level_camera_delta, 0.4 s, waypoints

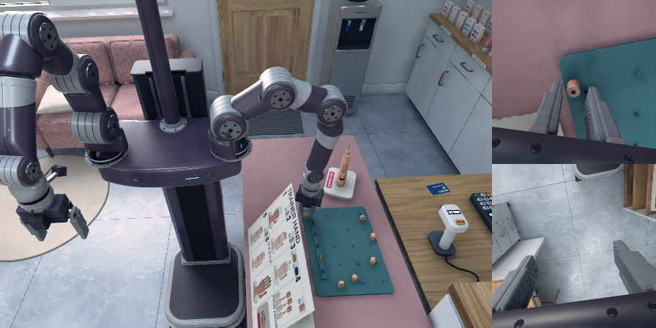R -471 696 472, 0 100 0, 100 0 4, 94. L 208 1058 800, -1 100 0, 94 1 -33, 30. Base. Camera 1105, -2 70 71, 100 3 0

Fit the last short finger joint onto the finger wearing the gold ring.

R500500500 L500512500500500500500 B500500500
